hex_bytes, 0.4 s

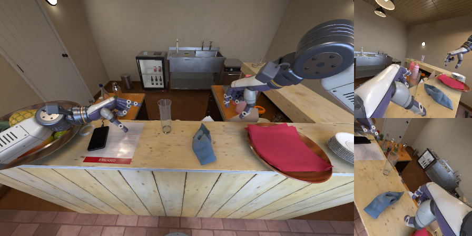R 195 247 317, 1 100 0, -44 0 90, 32, tips 15 14 124, 15 79 125, 6 43 74, -10 40 66, -21 39 60. L -172 294 337, 86 51 -10, -34 41 -84, 66, tips 15 8 124, 15 -102 125, 6 -44 74, -10 -40 66, -22 -39 60. Base. Head 2 42. Camera 1584, 0 67 74, 100 0 0

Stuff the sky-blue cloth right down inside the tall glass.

800800800800800800A9F8008008008008008008008008008008008008008008006F36B081F9519EF5654C97FE81C7F37FF7E47F6800800800800800800800800800800800800800800
